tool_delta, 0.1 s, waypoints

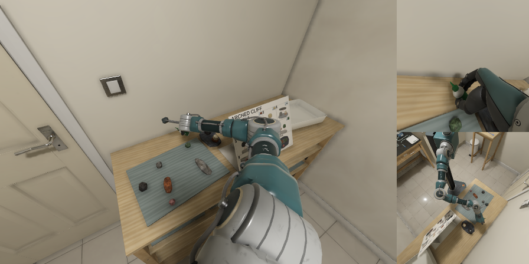R -90 579 667, -17 97 20, 7 -19 98, 25, tips 15 26 124, 23 65 125, 6 66 125, -10 43 56, -22 41 51. Base. Head -57 41. Camera 671, 0 66 75, 100 0 0

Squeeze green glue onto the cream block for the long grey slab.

R546469512495547523486t502517495i499489497m499494498r500500500l500500500 B500500500 E501500
